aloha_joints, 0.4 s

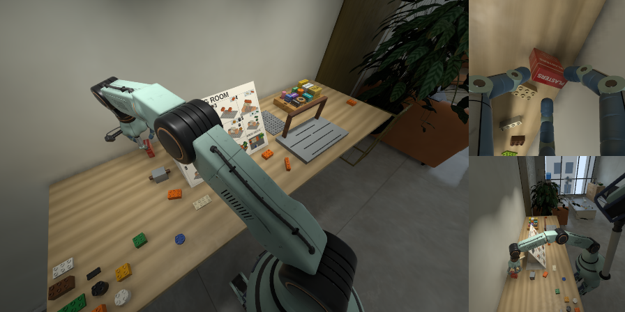R joints -16 47 47 -9 67 32, 680 168 1038, 22 -5 -97, 95 -22 22, 47, tips 0 -31 146, 28 16 147, -27 16 146. Torso joints 281. Base. Head -36 49. Camera 35 163 1529, 53 -39 -75, -59 -80 0
[-0.281, 0.824, 0.820, -0.156, 1.175, 0.550, 0.33, 0.000, -0.031, 0.146, 0.028, 0.016, 0.147, -0.027, 0.016, 0.146, 0.281, 0.000, 0.000, 0.000, -0.636, 0.850]

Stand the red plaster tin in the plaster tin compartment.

[-0.280, 0.827, 0.827, -0.155, 1.165, 0.550, 0.33, 0.000, -0.031, 0.146, 0.028, 0.016, 0.147, -0.027, 0.016, 0.146, 0.281, 0.000, 0.000, 0.000, -0.635, 0.850]
